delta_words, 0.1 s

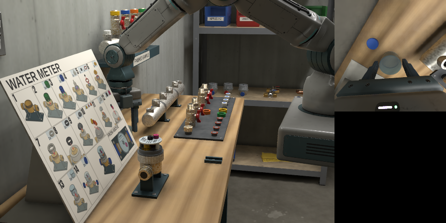R -137 376 1133, 0 100 0, 85 0 52, 68. Camera 401, 0 27 96, 100 1 0

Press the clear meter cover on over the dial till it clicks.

R down 1
